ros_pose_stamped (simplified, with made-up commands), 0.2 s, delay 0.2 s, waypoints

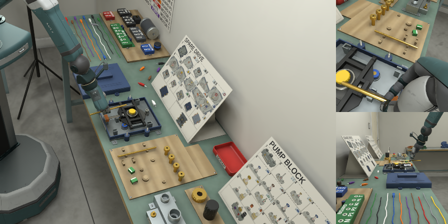R 619 85 75, 3 50 -86, 73 -60 -32, 0, tips 15 39 124, 16 56 125, 7 45 63. Base. Camera 1240 -863 1109, -26 70 -67, 88 45 12
pose: {position: {x: 0.6187, y: 0.0850, z: 0.0753}, orientation: {x: -0.887, y: -0.380, z: -0.118, w: 0.234}}
gripper: {position: 0.0000}
thumb: {thumb_x: 0.0149, thumb_y: 0.0392, thumb_z: 0.1239}
index: {index_x: 0.0161, index_y: 0.0558, index_z: 0.1251}
middle: {middle_x: 0.0067, middle_y: 0.0451, middle_z: 0.0625}
base: {forward: 0.0000, left: 0.0000, turn_left: 0.000}

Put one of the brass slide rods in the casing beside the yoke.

pose: {position: {x: 0.5721, y: 0.1058, z: 0.0654}, orientation: {x: -0.888, y: -0.380, z: -0.121, w: 0.228}}
thumb: {thumb_x: 0.0173, thumb_y: 0.0524, thumb_z: 0.1190}
index: {index_x: 0.0180, index_y: 0.0429, index_z: 0.1203}
middle: {middle_x: 0.0066, middle_y: 0.0451, middle_z: 0.0624}
base: {forward: -0.0006, left: 0.0000, turn_left: 0.000}
